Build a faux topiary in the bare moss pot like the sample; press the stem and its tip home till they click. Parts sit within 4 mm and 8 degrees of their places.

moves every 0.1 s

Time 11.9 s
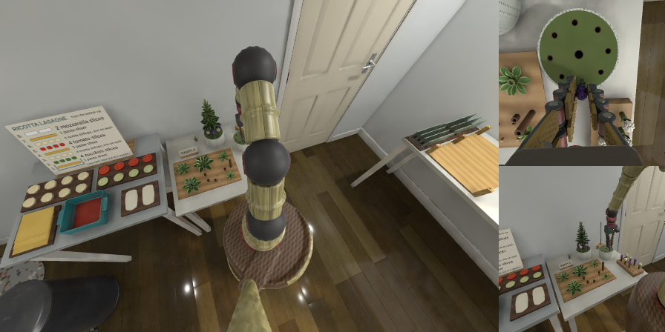C560 R493706426500600500595500532019e503561354

hold
hold
hold
hold
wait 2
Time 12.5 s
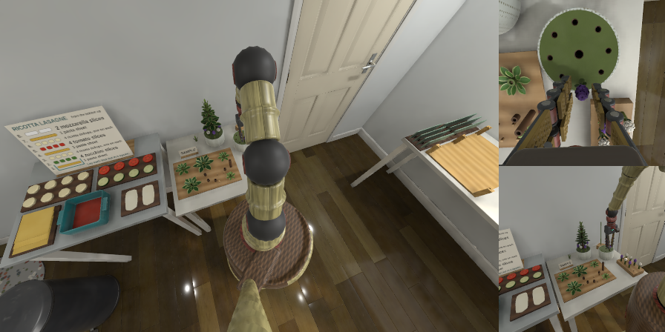C560 R493706426500600500595500532029e503561354

R501494499
R501488499
R501478498
R502471496500501500508
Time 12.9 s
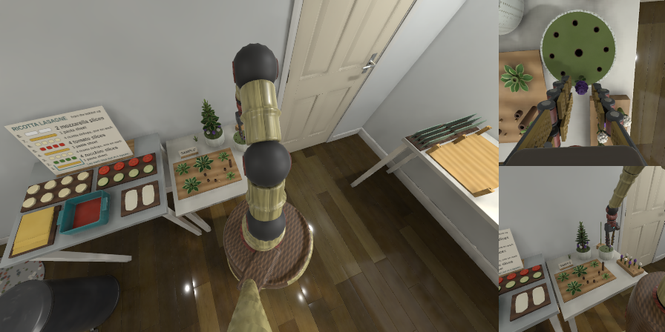C560 R493700425500600500595500532029e504558351

R507470490500502500500
R513475483500503500500
R522484473500505500500
R529493465500507500500
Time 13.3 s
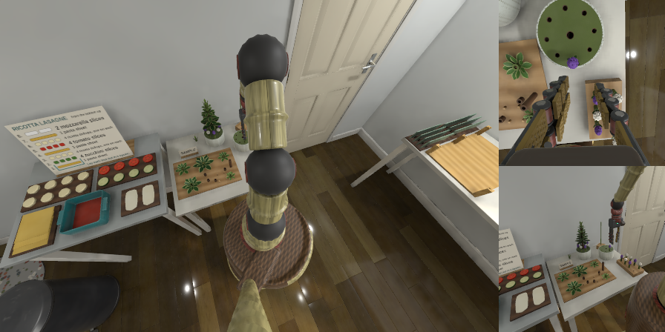C560 R501691417500600501597500526037e507550342

R533502459499509500500
R534508457499510500500
R534514457500511500500
R534517458500512499500
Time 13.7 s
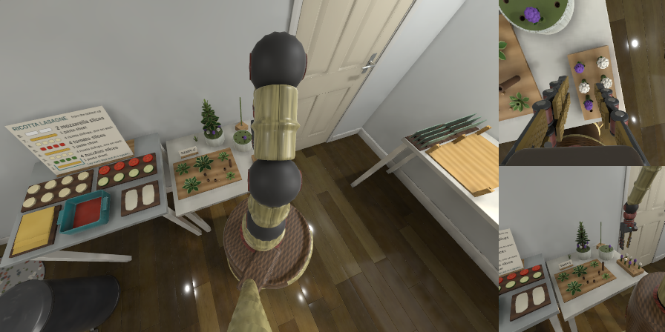C560 R515696399499600501599501511037e514546333

R533518459499511499500
R532519459499510499500
R530519462500508499500
R527519466500505499500
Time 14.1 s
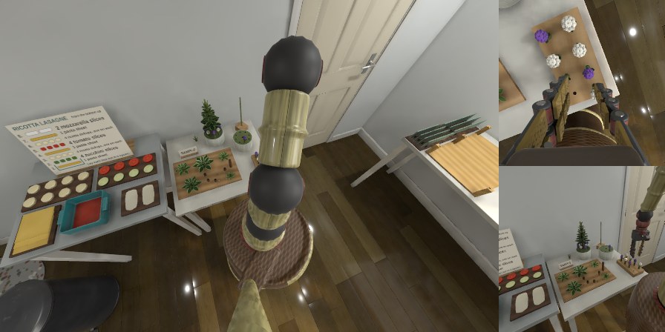C560 R528705383500600501600500497037e520546329

R521517474499503500500
R514514483499502500500
R507510491500501499500
R503506496
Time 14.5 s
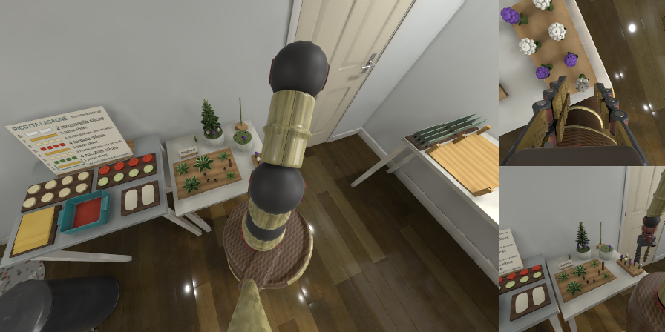C560 R533711377500600500600500494037e523548331

hold
R501499498
hold
hold
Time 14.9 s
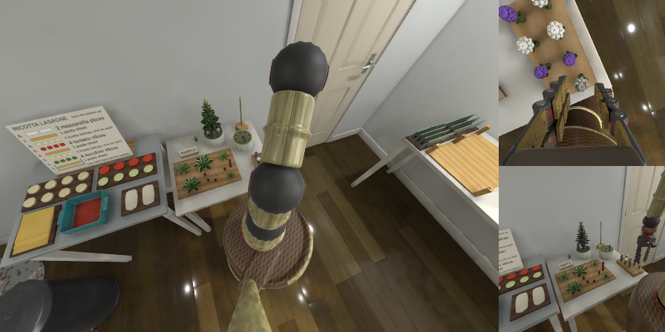C560 R534711377500600500600500494037e524549331

R500503499
R500508499
R500514499
R500517499500500500495
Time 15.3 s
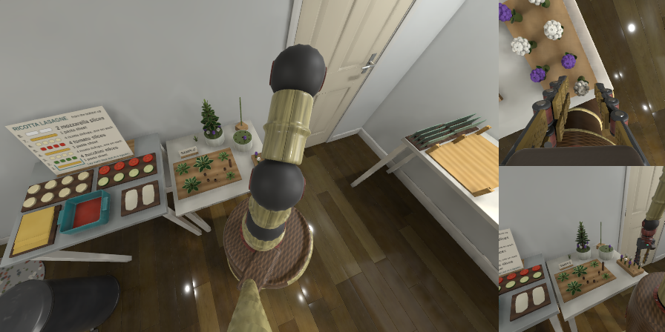C560 R533716377500600500600500494037e524551334

R500513499
R500506499
R500501498
R500500498
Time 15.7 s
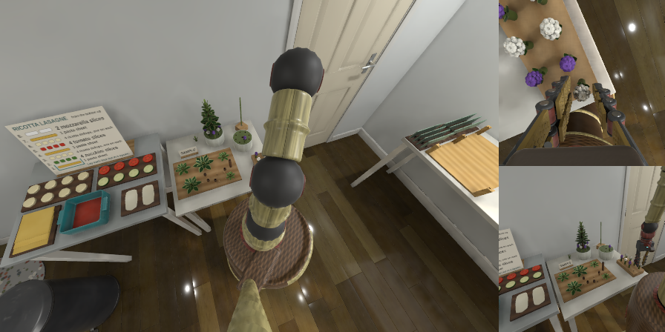C560 R533720377500600500600500494032e525554337

hold
R501499499500500500487
hold
hold
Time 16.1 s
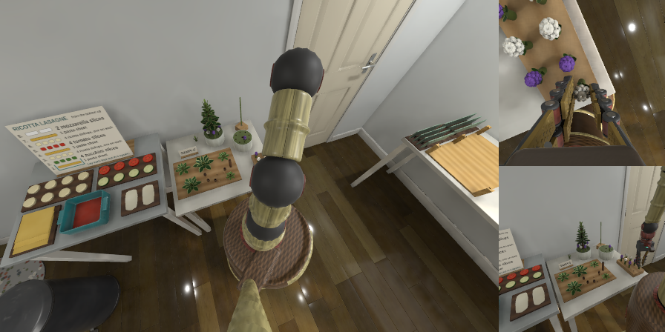C560 R534720377500600500600500494022e525554338

R500498499
hold
R500498499500500500497
hold
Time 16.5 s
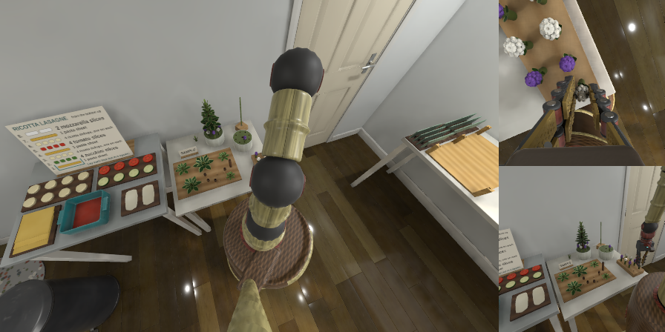C560 R533720377500600500600500494019e525554338

hold
R500495499
R500490499
R500481499
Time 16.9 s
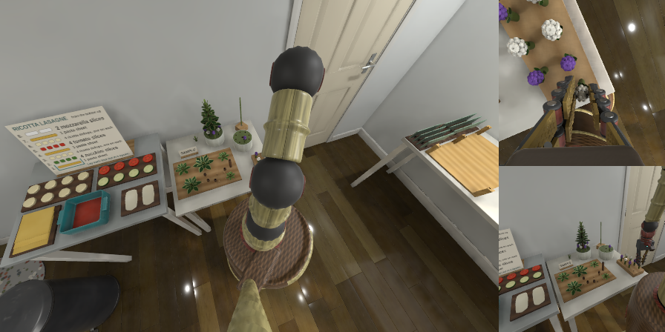C560 R533717377500600500600500494019e525553336

R500473499500501500500
R498464502500503500500
R495458506500505500500
R491456516500507500500
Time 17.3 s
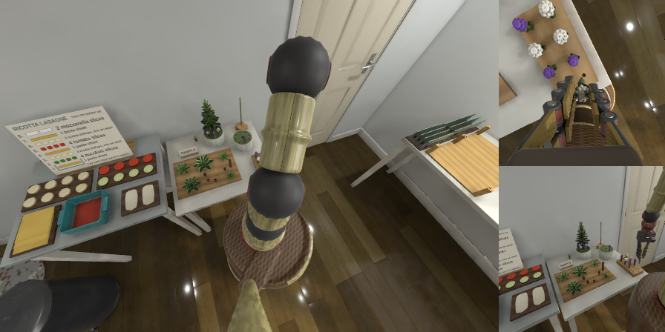C560 R532702379500600500599500489019e522545326

R485459524500510501500
R480466532500514501500
R477473538500516500500
R475481541499517500500
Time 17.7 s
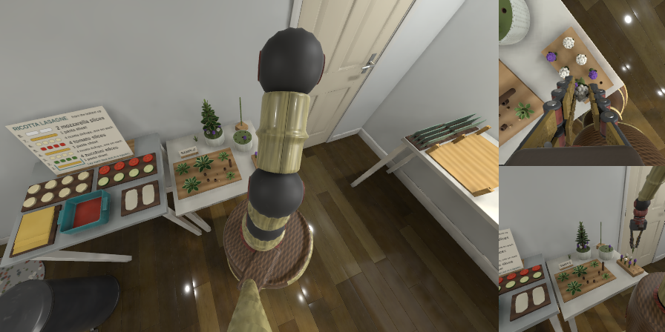C560 R523688394501600500595499468019e517541324

R474487542500518501500
R474491542501518501500
R474493543501517501500
R473496543501515501500
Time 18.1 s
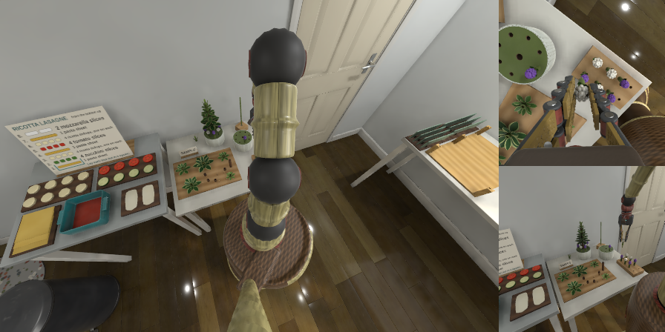C560 R512685413500600499583499445019e513545334

R473500542501512500500
R475504539501509500500
R479508534501506501500
R485513525501503501500
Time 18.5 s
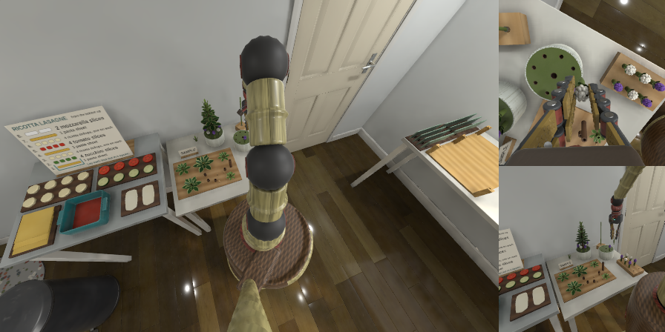C560 R502688429500600499576499435019e509553346

R491518515
R496520506
R499518500
R500511498
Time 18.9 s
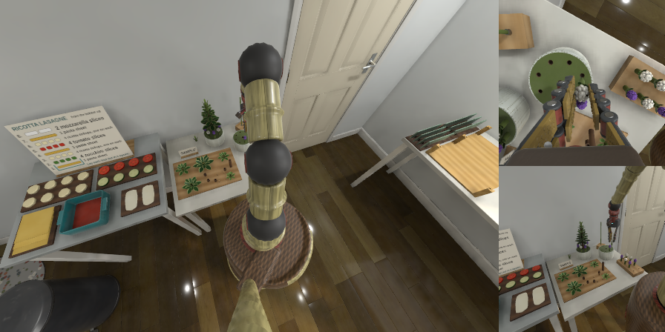C560 R500697432500600499576499435019e507559353

R501505498
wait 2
R500498499
hold
R500499499
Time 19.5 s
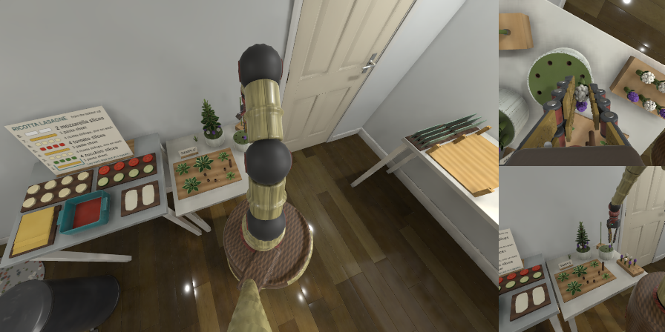C560 R500698432500600500576500435019e507559353

R500502498
R501505498
R501507498
R500508499
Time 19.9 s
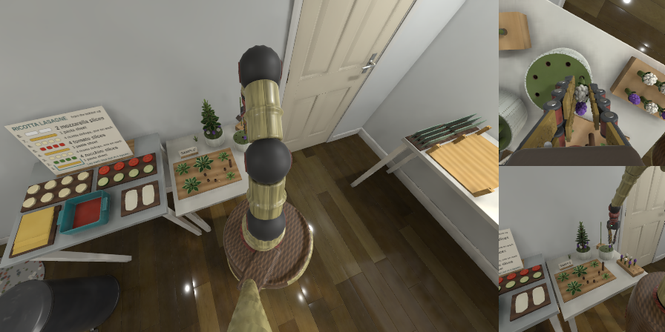C560 R500701432500600500576500435019e507561355

R500511499
R500512498
R501509498
R500504499
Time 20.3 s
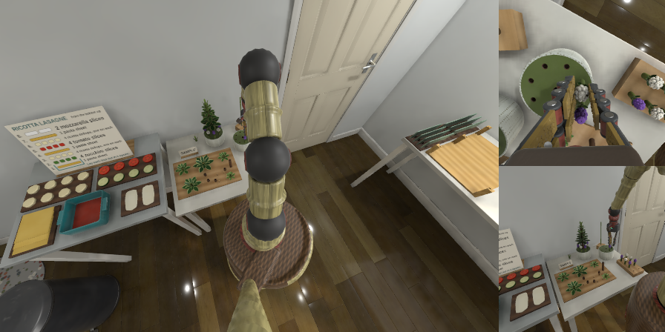C560 R500706432500600500576500435019e507563357

R500500499
hold
hold
R501499498500500500514
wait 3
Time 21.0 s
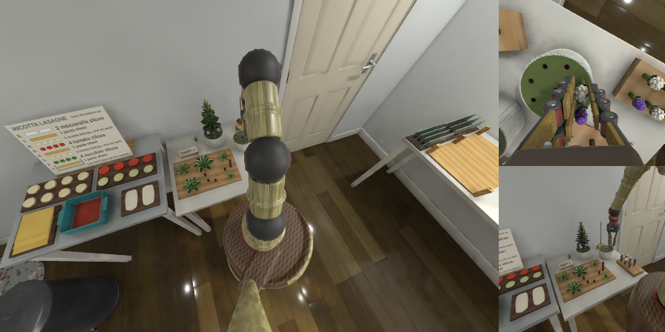C560 R500706432500600500576500435019e507564357

hold
hold
hold
hold
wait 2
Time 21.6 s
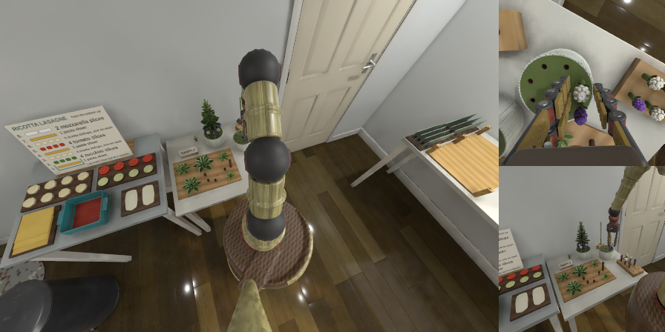C560 R500707432500600500576500435033e507564357

R500493499
R500487499
R500478498
R501472496500499500504
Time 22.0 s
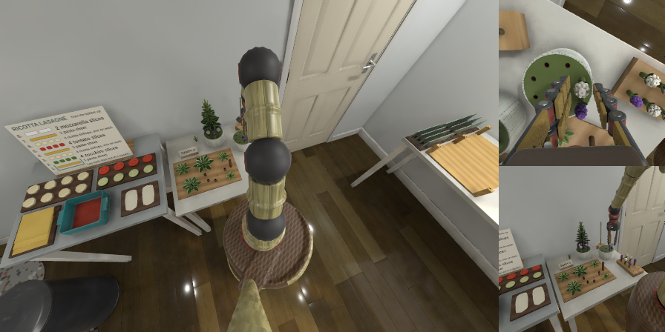C560 R500702432500600500576500435033e507561355

R503469492500496500500
R505473487500493500500
R509485479500490500500
R512498472500486500500
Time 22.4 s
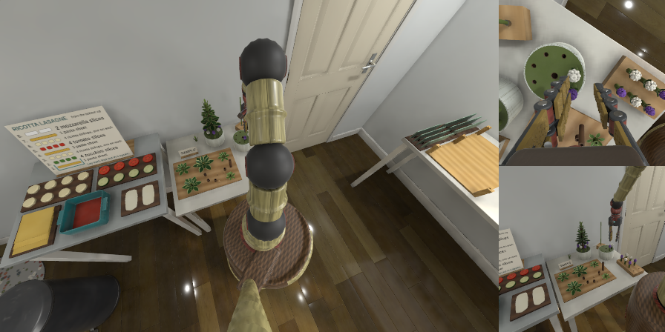C560 R502692427500600501582500443037e508554347

R514513465499484500500
R516522462499484500500
R515528462500487500500
R513528467500490500500
